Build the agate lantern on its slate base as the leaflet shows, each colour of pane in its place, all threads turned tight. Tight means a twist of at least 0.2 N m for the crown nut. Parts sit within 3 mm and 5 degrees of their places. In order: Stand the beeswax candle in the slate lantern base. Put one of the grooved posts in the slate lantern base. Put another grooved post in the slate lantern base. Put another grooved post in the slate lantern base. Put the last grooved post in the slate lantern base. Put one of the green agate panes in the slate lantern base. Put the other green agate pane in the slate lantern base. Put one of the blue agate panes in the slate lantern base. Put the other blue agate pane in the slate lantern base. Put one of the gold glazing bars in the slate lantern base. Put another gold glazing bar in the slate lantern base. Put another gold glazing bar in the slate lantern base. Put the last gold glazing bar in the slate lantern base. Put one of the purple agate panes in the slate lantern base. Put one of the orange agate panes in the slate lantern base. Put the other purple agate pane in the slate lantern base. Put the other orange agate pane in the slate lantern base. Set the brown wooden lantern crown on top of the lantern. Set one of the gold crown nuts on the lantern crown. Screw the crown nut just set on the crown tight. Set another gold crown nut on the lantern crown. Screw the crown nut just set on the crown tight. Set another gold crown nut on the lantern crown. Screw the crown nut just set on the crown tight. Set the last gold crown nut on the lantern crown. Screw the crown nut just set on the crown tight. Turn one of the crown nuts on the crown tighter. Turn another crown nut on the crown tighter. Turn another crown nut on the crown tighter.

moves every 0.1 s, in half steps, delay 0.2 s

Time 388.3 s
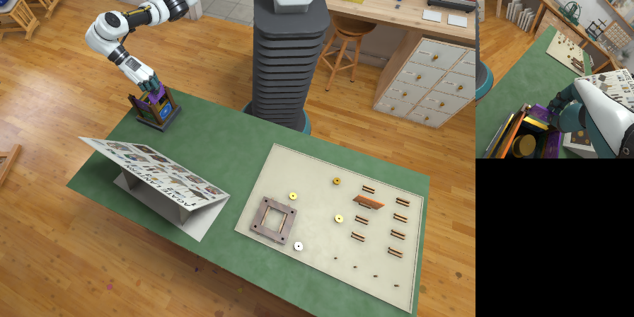C562 R414662410508600501586494450000t514538625i524553626m506554625r490543556l478542550e434625483

R503518503
R503504503
R503498503
hold
hold
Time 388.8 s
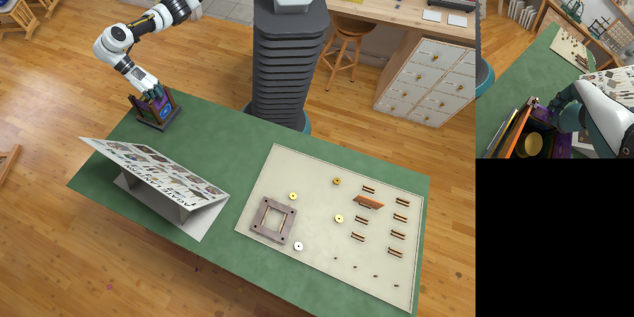C562 R415671410508600501586494450000t514538625i524553626m506554625r490543556l478542550e435628483

Rt500506498i499497499m500497498
R503496503t499500500i500499500m500499500
Rt500498500i500502500m500502500
Rt500496500i500504500m500504500
Rt501494500i500511501m500507500r500499502l500499501
Rt501496500i500507500m500505500r500497503l501498505
Rt501498500i500503499r500499505l500498504
Rt500501500m501500500r500499503l501498506
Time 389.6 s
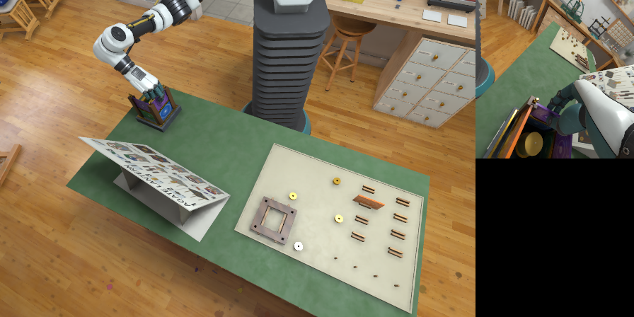C562 R414671410508600501586494450012t514533625i524560627m506560625r490542557l478541551e435628483

R503482503r500501505
R503458503r500499505l501500504
R503442503r500499505l500500502
R503440503l500500502
R504454501
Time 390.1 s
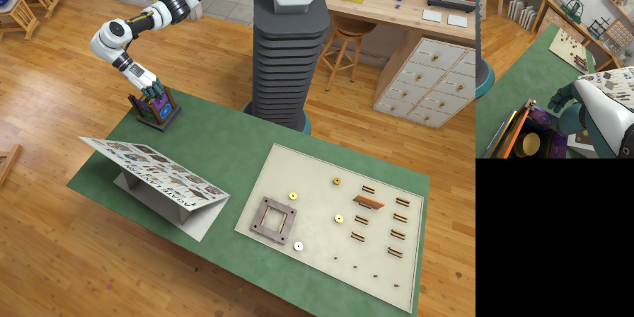C562 R414666410507600501586494450013t515533625i524561625m507561625r490541564l479539558e435627483

R503478503
hold
hold
hold
B502501503
B506504512
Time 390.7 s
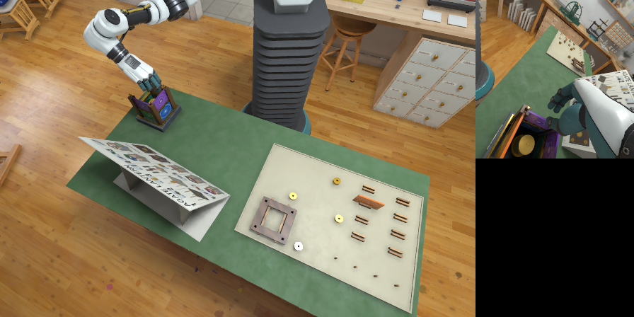C562 R415659410508600501586494450013t515533625i524561625m507561625r490540566l478539560e433624483

B513509525
B520515538
B526520550
B531523560
R504496499 B535526568
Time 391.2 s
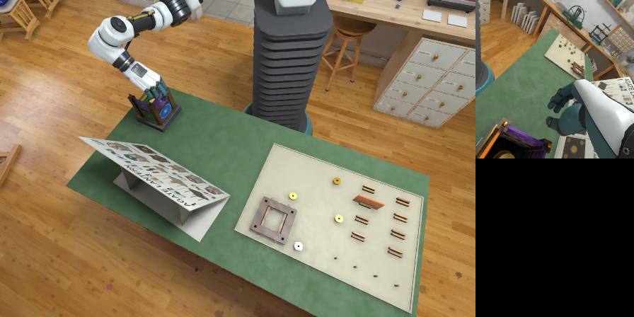C562 R425659397508600501590494456013t515533625i524561625m507561625r490540566l478539560e439624470

B538529573
B539530575
B538530576
B537529574
B534526568
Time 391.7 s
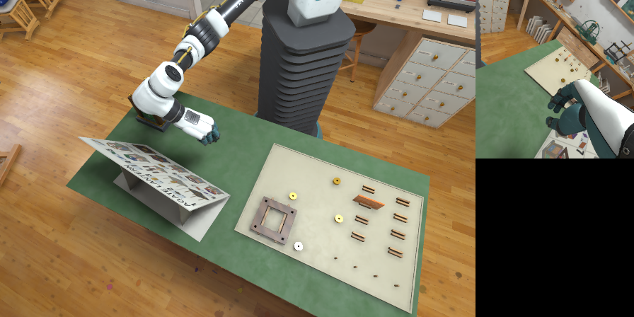C562 R475659349507600504598494480013t515533625i524561625m507561625r490540566l478539560e469624425

B531523560
B525518549
B520514538
B513510526
B506505512
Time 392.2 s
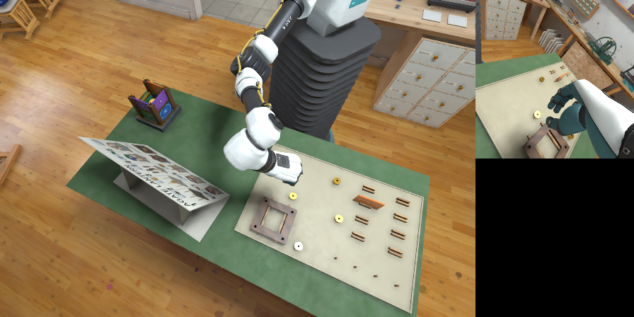C562 R531659319505600505600494504013t515533625i524561625m507561625r490540566l478539560e507623391

hold
hold
hold
hold
hold
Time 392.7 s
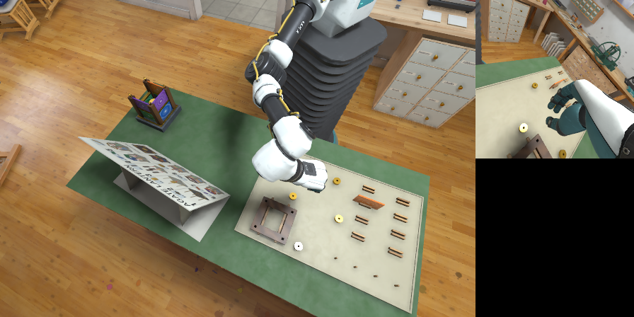C562 R542659315505600505599494509013t515533625i524561625m507561625r490540566l478539560e515623385

hold
hold
hold
R514498502500514500500t500499500i500501500m500501500
R531502501499530502500
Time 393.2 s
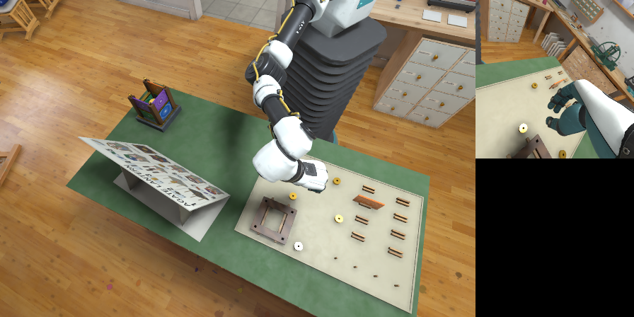C562 R542659315505600505599494509013t515533625i524561625m507561625r490540566l478539560e516624385

R546504501498546501500
R556504501498556501500
R563504500499562502500
R566506497499562502500
R566508497498562501500
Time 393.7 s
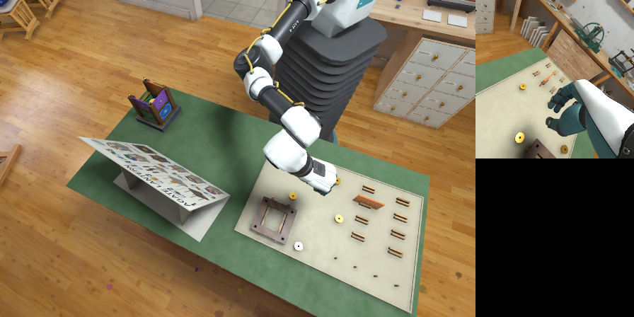C562 R551660314505600503597496478014t515532625i524562625m507562625r490540566l478539560e506622392

R566508497498562501500
R564508497498560501500
R564508495498560501500
R565510493499562502500
R565510493499564502500
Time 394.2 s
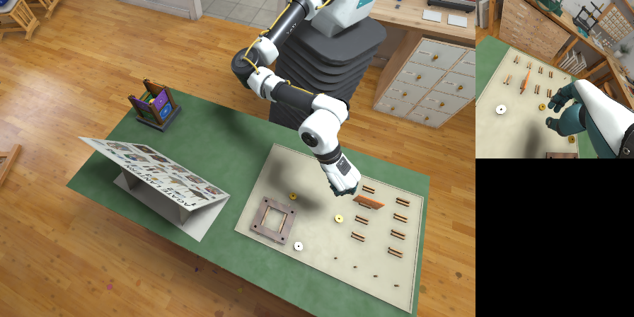C562 R567663313504600500571497429014t515532625i524562625m507562625r490540566l479539560e507630397

R564512495501564504500
R564514497501562504500
R566518497501562502500
R563522499501562502500
R565528499503564503500
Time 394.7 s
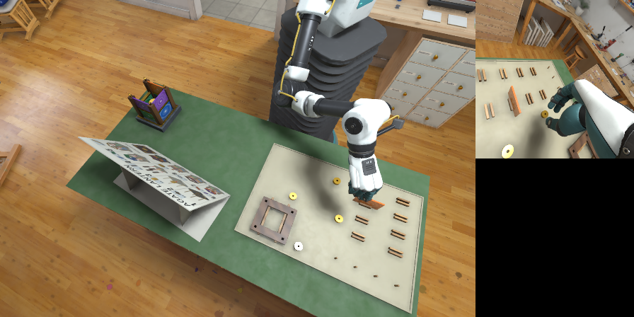C562 R584667311503600499521498402014t515532625i524562625m507562625r490540566l479539560e545659397

R563534499503562505500
R555550498503552505500
R542564500501538502500
R523566501499522502500
R508556502
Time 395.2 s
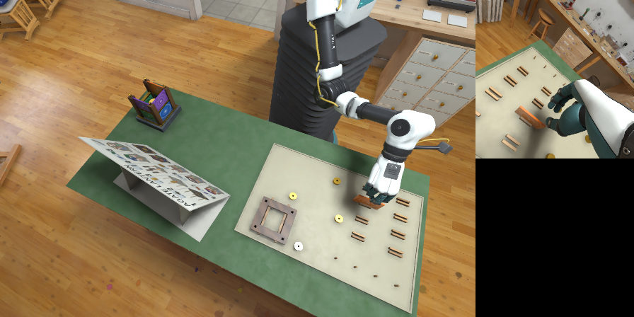C562 R600676310501600500467500406014t515532625i524562625m507562625r490540566l479539560e579661401

R501544504500500500500
R501530504
R501514502
hold
hold
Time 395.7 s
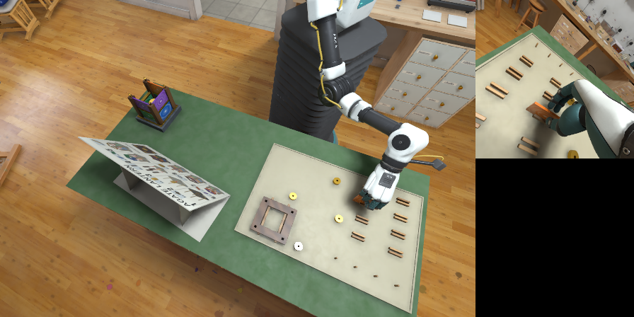C562 R602691310500600500458500409014t515532625i524562625m507562625r490540566l479539560e582662404

hold
hold
hold
R500496500
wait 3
R501494502t500507500i500495500m500495500
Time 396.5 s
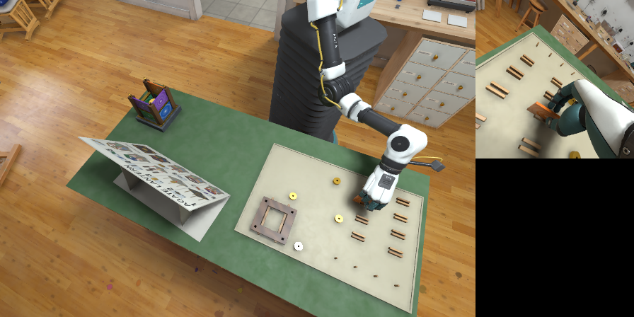C562 R603692310500600500458500409014t515532625i524562625m507562625r490540566l479539560e582662404

R503494503500502500500
Rt500507500i500495500m500494500
Rt500507500i500495500m500494500
Rt500503499i500495500m500494500
Rm500500499
Rt501508497i499498499m499497498r500500499l500500499
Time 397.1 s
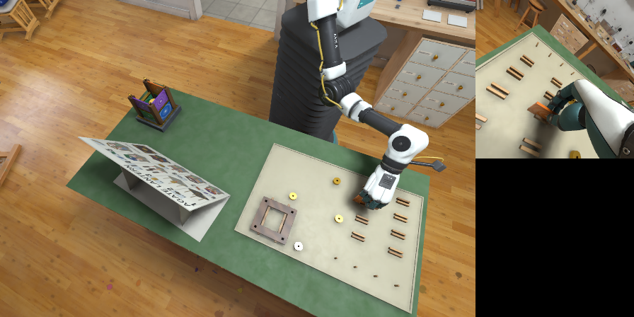C562 R603691310500600500457500410002t514539626i524556626m507556626r490540566l479539560e583662404

Rt502515495i499497498m499496497r500500497l501500498
Rt502517494i498495497m499493497l501500497
R501494502r500500497
R501482502r500500497l501500497
R501466502t502514495r500500497
